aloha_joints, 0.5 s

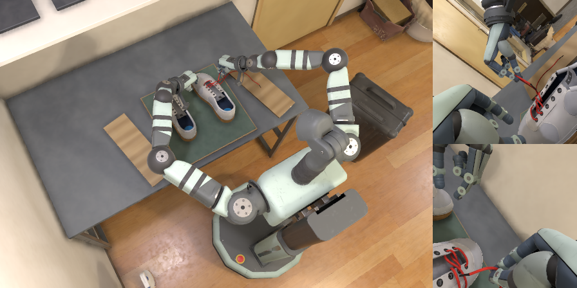R joints 116 28 58 94 31 8 -39, 611 -61 907, 11 19 -97, 93 33 17, 0, tips 12 35 105, 14 43 105, 6 37 56, -8 35 50. L joints 99 34 80 73 35 -32 -102, 607 72 920, 7 -28 -96, -33 90 -29, 9, tips 12 -24 105, 13 -55 106, 5 -36 62, -8 -34 55. Torso joints 639. Base. Camera -35 455 2260, 26 -23 -94, -52 -85 6
[1.734, 0.597, 1.403, 1.269, 0.618, -0.551, -1.773, 0.12, 0.012, -0.024, 0.105, 0.013, -0.055, 0.106, 0.005, -0.036, 0.062, -0.008, -0.034, 0.055, 2.031, 0.486, 1.006, 1.641, 0.548, 0.146, -0.680, 0.00, 0.012, 0.035, 0.105, 0.014, 0.043, 0.105, 0.006, 0.037, 0.056, -0.008, 0.035, 0.050, 0.639, 0.000, 0.000, 0.000]

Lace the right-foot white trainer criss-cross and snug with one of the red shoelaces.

[1.734, 0.597, 1.403, 1.270, 0.619, -0.551, -1.773, 0.11, 0.012, -0.024, 0.104, 0.013, -0.055, 0.106, 0.005, -0.036, 0.062, -0.008, -0.034, 0.055, 1.904, 0.549, 1.041, 1.450, 0.374, -0.203, -0.758, 0.00, 0.014, 0.043, 0.103, 0.015, 0.036, 0.104, 0.006, 0.037, 0.056, -0.008, 0.035, 0.050, 0.639, 0.000, 0.000, 0.000]
